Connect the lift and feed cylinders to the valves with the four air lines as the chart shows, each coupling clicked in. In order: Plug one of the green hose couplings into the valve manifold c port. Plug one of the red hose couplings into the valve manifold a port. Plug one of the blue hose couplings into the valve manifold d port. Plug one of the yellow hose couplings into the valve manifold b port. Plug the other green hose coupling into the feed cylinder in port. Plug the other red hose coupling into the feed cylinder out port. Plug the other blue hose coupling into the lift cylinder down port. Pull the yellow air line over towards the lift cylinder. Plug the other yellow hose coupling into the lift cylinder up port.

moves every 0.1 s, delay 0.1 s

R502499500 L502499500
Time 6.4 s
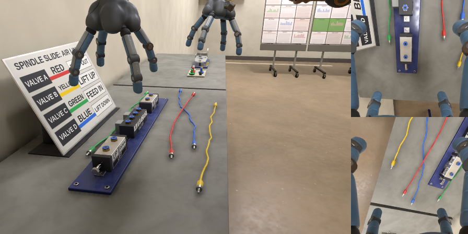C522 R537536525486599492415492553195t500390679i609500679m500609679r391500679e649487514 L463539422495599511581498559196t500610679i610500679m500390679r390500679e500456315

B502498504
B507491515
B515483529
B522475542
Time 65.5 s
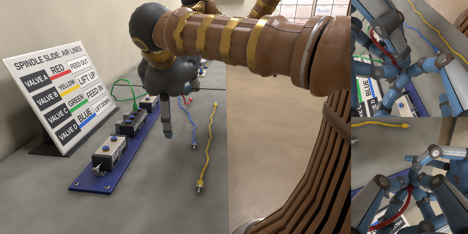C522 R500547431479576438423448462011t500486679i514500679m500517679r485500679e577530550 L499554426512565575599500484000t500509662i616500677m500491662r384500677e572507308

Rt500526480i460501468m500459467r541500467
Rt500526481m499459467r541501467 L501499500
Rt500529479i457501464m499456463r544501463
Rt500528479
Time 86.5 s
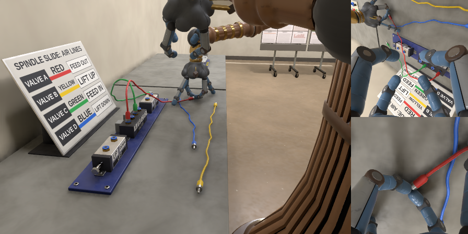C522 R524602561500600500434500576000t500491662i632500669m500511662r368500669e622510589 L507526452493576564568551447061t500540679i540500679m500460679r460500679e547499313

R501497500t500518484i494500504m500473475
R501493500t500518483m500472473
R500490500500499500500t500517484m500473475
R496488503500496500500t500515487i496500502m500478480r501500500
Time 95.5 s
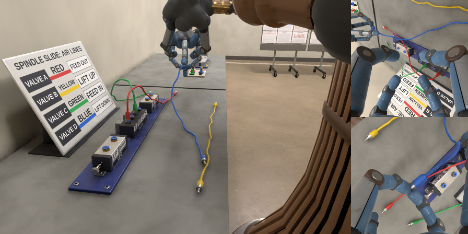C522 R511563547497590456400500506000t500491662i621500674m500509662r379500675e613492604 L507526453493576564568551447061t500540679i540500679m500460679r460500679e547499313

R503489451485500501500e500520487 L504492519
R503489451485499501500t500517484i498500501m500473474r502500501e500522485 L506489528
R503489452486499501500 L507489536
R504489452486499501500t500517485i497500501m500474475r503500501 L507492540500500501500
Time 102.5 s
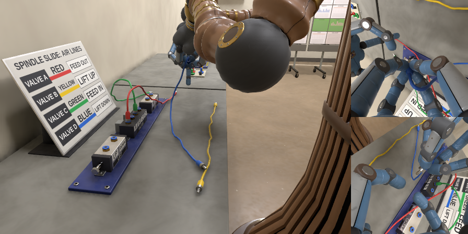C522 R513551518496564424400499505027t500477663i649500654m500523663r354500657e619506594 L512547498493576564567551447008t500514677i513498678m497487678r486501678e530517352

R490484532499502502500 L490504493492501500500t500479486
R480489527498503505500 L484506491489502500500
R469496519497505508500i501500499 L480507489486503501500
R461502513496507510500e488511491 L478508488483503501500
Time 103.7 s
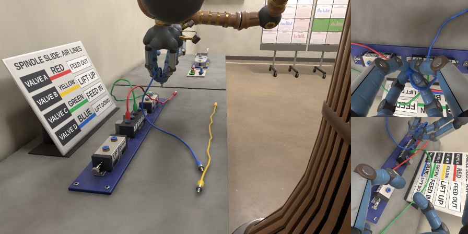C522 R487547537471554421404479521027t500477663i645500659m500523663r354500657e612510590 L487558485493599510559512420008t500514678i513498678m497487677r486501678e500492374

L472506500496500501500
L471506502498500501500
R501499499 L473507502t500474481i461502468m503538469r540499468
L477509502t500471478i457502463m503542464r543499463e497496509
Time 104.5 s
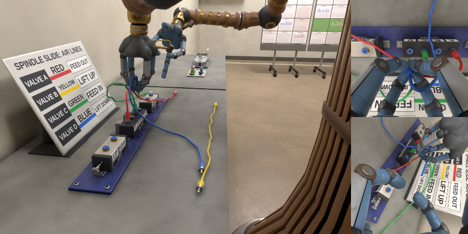C522 R487547537471554421405479521027t500477663i645500659m500523663r354500657e613510590 L466568486493600501558505419007t500513677i513498678m497487677r486501678e497488384

L501510499t500480487i468502477m503531478r533499477
L501506499
L501503499
hold
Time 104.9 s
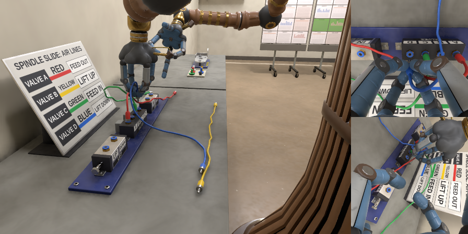C522 R487547537471554421405479521027t500477663i645500659m500523663r354500657e612510590 L466572486492600501558505419008t500514678i513498678m497487678r486502678e498489384

Lt500478485i466502475m503533476r535498474
Lt500479486i468502477m503531478r533498476
Lt500476483i464502472m503535473r537498471
Lt500479486i468502476m503531477r533499476
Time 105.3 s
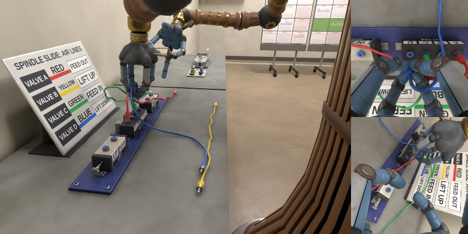C522 R487547537471554421405479521027t500477663i645500659m500523663r354500657e612510590 L466572486492600501558505419008t500514678i513498678m497487678r486501678e498490384

L501501499
L501503498
L500505498499500500500t500476483i464502472m503535473r537498471
L500507499t500473481i461502468m503539469r541498467
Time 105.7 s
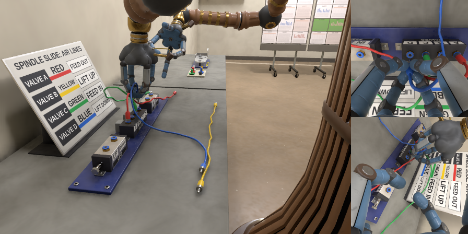C522 R487547537471554421405479521027t500477663i645500659m500523663r354500657e612510590 L466573486492600501558505419008t500514678i513498678m497487678r486502678e498490385

L501509499499500500500t500471478i457502463m503542464r544498463
L501510498499500500500
L501509499
L501508499
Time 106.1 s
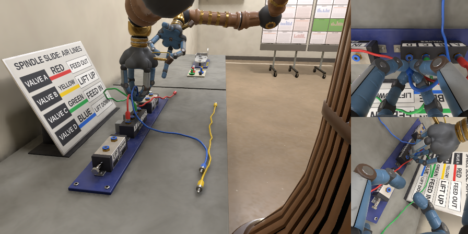C522 R487547537471554421405479521027t500477663i645500659m500523663r354500657e612510590 L466577486492600499558504419007t500513677i512497678m496487677r486502678e499491387

L500507498
L500506498
L501504499e499499503
hold
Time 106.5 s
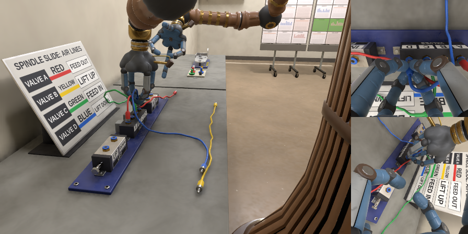C522 R487547537471554421405479521027t500477663i645500659m500523663r354500657e612510590 L466579486492600499559504419007t500513677i512497678m496487677r486502678e499492387

L500503498
hold
hold
hold
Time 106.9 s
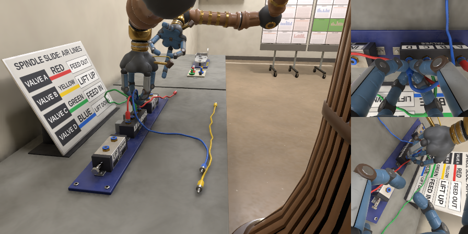C522 R487547537471554421405479521027t500477663i645500659m500523663r354500657e612510590 L466579486492600499558504419007t500513677i512497678m496487677r486502678e499491387

L500506499
L500510499
L501512499
L501513498
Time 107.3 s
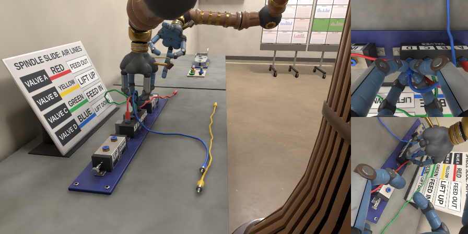C522 R487547537471554421405479521027t500477663i645500659m500523663r354500657e612510590 L466580486492600499558504419007t500513677i512496677m495487677r486502678e499492387

L501513498
hold
hold
hold
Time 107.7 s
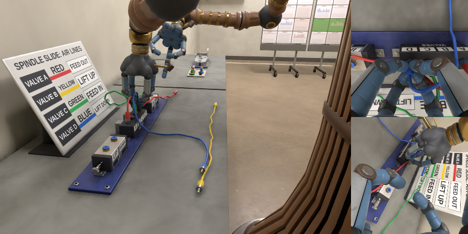C522 R487547537471554421405479521027t500477663i645500659m500523663r354500657e612510590 L466582486492600499558504419007t500513677i512496677m495487677r486502678e500493388

L500503499
L500499499
L500498499
hold
hold
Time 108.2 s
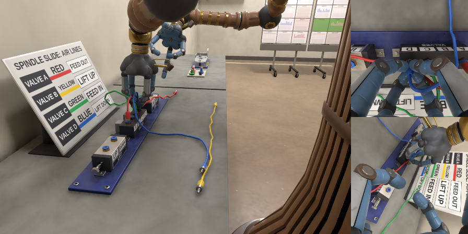C522 R487547537471554421405479521027t500477663i645500659m500523663r354500657e612510590 L466581486492600499558503419007t500513677i512496677m495487677r486502678e499493387

L500500498t500472479i459504465m504541465r543498463
Lt500484488i473504478m504528478r530498477
Lt500508498i503504495m504498495r500498494
Lt500524502i525503501m504476501r477498500
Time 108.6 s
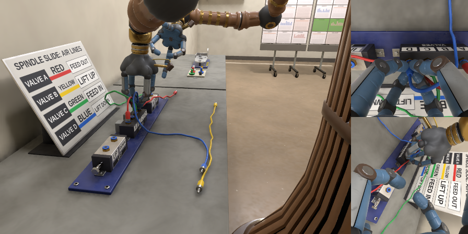C522 R487547537471554421405479521027t500477663i645500659m500523663r354500657e612510590 L466581486492600499558504419007t500513677i512497677m495487677r486502678e500493387

Lt500525502i529503502m504471502r473497501
Lt500521503i527502504m502473504r469498504
L501496498t500508501i512501502m501488502r475499504
L500491498t500501501i502500501m500498501r480499503
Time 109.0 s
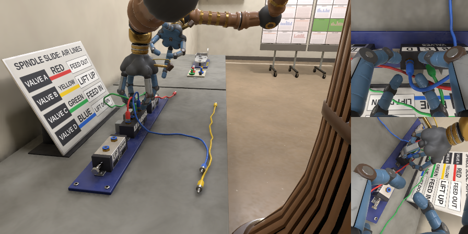C522 R487547537471554421405479521027t500477663i645500659m500523663r354500657e612510590 L466581486492600499558504419061t500540679i541500679m500460678r464500676e500493387

L499481498t500499500r485500502e494490500
L500472498r491501502e491486499
L500462498r496501502
L501456498r500502502
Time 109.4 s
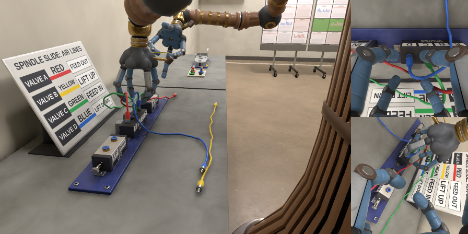C522 R487547537471554421405479521027t500477663i645500659m500523663r354500657e612511590 L466572486492600499558504419061t500540679i540500679m500460679r449498679e497488385

L501452499r503502501
L501453499r506502500e489478501
L501456499r508501499e489477502
L501462499r508500499
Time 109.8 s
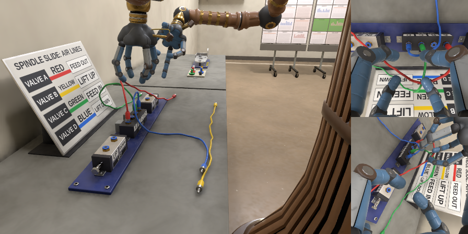C522 R487547537471554421405479521027t500477663i645500659m500523663r354500657e612511590 L466554486492600500558504419061t500540679i540500679m500460679r451500680e493482383

L501473500
L501483499r504499499
L501492499
L501497499
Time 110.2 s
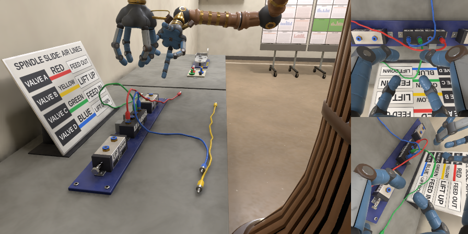C522 R487547537471554421405479521027t500477663i645500659m500523663r354500657e612510590 L466541486492600499558504419061t500540679i540500679m500460679r459500679e491476383

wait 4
L501499498
hold
hold
hold
R505500499502500499500t500501499i501500499m500499499
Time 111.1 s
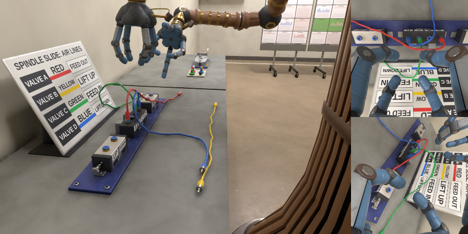C522 R487547537471554421405479521027t500477663i645500659m500523663r354500657e613510590 L466541486492600499558504419061t500540679i540500679m500460679r460500679e491476383

R511501499504501499500t500504497i499500500m500494496r503500503
R519501499508501498500t500502500i501500499m500498500r500501500
R526503498511501496500t500503499i501500499m500496498r501500501 L502499498
R531504499514502495500t500507496i500500499m500489494r504500503e520484513
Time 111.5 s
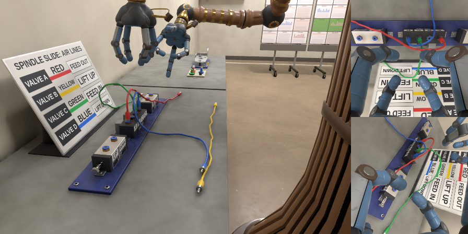C522 R493548537471561426404480521021t500480662i642500661m500520661r355500659e617509591 L466541486493600499558504419061t500540679i540500679m500460679r460500679e491476383

R535505499516502495500t500501500i504500497m500499500r498500498
R537505499517502494500t500504498i501500499m500495497r500500499
R537505499517502494500t500496503i508500493m500506505r495500496
R536505499517502494500i505500496r497500497
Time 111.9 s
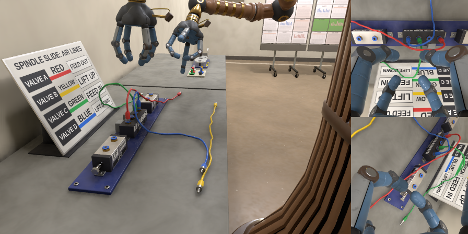C522 R510552538474581447404483520012t500484660i642500662m500515659r360500663e630501597 L466541485492600499558504419061t500540679i540500679m500460679r460500679e491476383

R536506498516501493500r497500497 L501499498
R537506498516501493500r495500496e504477515 L504498494502500500500
R537506498517502493500r495500496e498466523 L508497488504499500500
R537506498517502494500r492500493e494470519 L515495478507498500500
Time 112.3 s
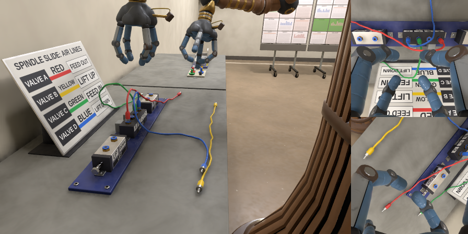C522 R524555539480592467403486520020t500480662i646500658m500520663r359500662e634494600 L467541484492600501559505419061t500540679i540500679m500460679r460500679e491476382

R536507498516501494500r496500496e492482511 L521492470510498500500
R534508497515502494500e484480513 L525490463513497499500
R530510498514502494500e478480514 L527490461514497499500
R523517499511501494500e479493507 L527490461514497499500
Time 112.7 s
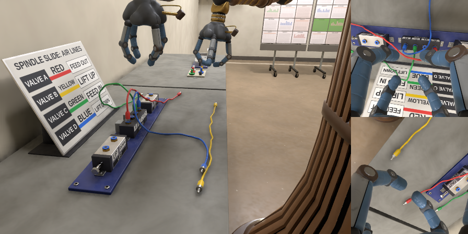C522 R541560539488599493403490520020t500480662i646500658m500520663r355500658e630481609 L478537469492598520562520424061t500540679i540500679m500460679r460500679e502487355

R516524500507500494500e484505500 L526491463513497498500
R511529500504500494500 L526491465513497498500e544520449
R506532499502500495500 L525491465512497499500e542506446
R502535499501500496500 L525491465512497499500e539489442
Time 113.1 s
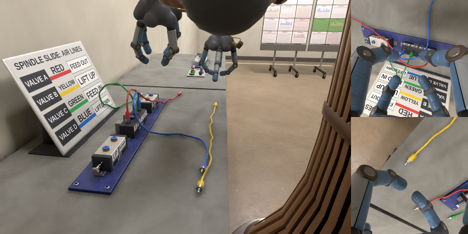C522 R546570540495600500402495520020t500480662i646500658m500520663r354500657e627483608 L488533457491593537565533432061t500540679i540500679m500460679r460500679e517494337

R501534499500500497500 L525491464513497499500e540477439
R501531498500500497500 L526492463513497498500e544470438
R501528499 L526492464513498498500e548467443
R501526500 L524492465512498499500e557477452
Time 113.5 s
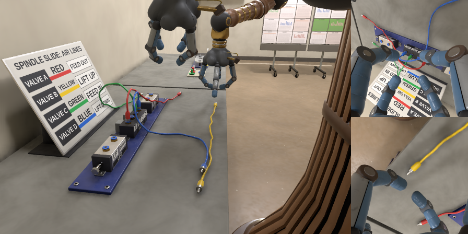C522 R546587540500600501402500520020t500480662i646500658m500520663r354500657e623490605 L500528441489583555569546444061t500540679i540500679m500460679r460500679e541483304

R501520499 L520493471510498499500e555491467
R501513499 L514496481507499499500
R501507501 L507498490504499499500
R500503501
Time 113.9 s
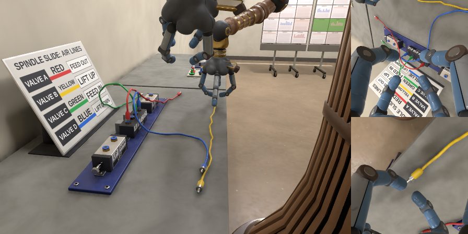C522 R546593539500600501402500520020t500480662i646500658m500520663r354500657e622493603 L506526432488576564571552452061t500540679i540500679m500460679r460500679e560481294

L501500500
L501500500
hold
R501500499
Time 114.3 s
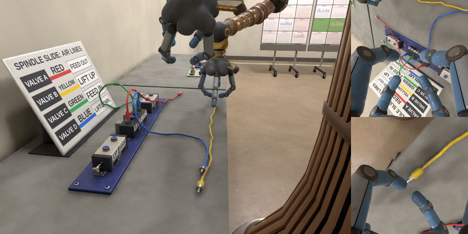C522 R546594540500600501402500520020t500480662i646500658m500520663r354500657e622493603 L506526432488576564571551452061t500540679i540500679m500460679r460500679e561481294

R501504500
R501508500499500500500
R500512501
R500513501
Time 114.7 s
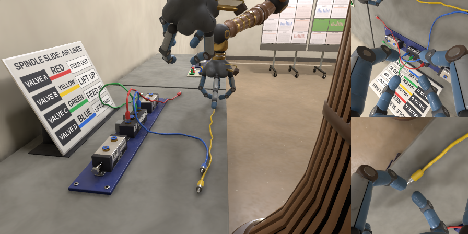C522 R546597540500600500402500520020t500480662i646500658m500520663r354500657e622494602 L506526432488576564571551452061t500540679i540500679m500460679r460500679e561481294

R501512500500501501500
R502510500
R501506500
R501503500
